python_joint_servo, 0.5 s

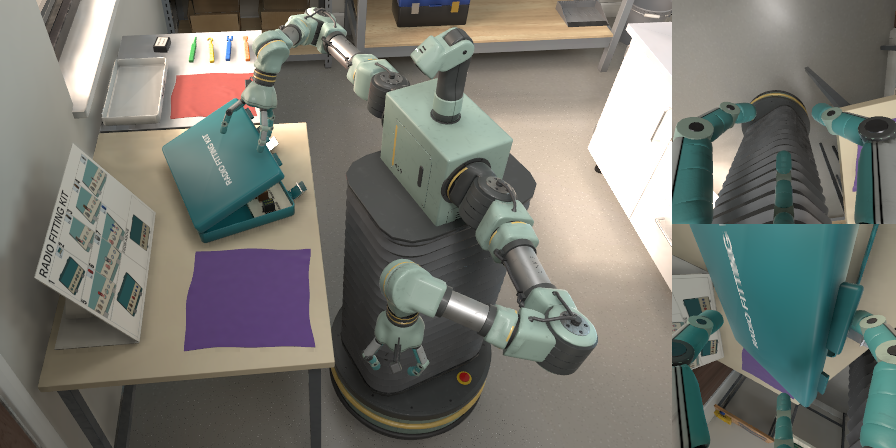R joints 96 90 -76 133 -112 95 48, 372 -363 192, 39 21 -90, -81 55 -22, 131, tips 0 -73 147, 64 38 146, -63 36 147. L joints 109 77 -93 123 -122 125 -2, 354 385 174, 0 0 -100, 100 -10 0, 64, tips 0 40 147, 34 -20 147, -34 -20 147. Torso joints 296. Base. Camera 760 909 1259, -31 -61 -73, -90 44 2
right.servo_j([1.672, 1.568, -1.328, 2.329, -1.959, 1.650, 0.843])
right.gripper.move(0.131)
right.move_thumb(0.000, -0.073, 0.147)
right.move_index(0.064, 0.038, 0.146)
right.move_middle(-0.063, 0.036, 0.147)
left.servo_j([1.898, 1.347, -1.620, 2.155, -2.126, 2.181, -0.037])
left.gripper.move(0.064)
left.move_thumb(0.000, 0.040, 0.147)
left.move_index(0.034, -0.020, 0.147)
left.move_middle(-0.034, -0.020, 0.147)
torso.move(0.296)
base.move(0.000, 0.000, 0.000)

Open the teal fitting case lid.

right.servo_j([1.929, 1.232, -1.384, 1.940, -2.169, 2.107, 0.847])
right.gripper.move(0.128)
right.move_index(0.060, 0.033, 0.147)
left.servo_j([1.900, 1.348, -1.619, 2.156, -2.125, 2.184, -0.038])
left.move_index(0.035, -0.020, 0.147)
left.move_middle(-0.035, -0.020, 0.147)
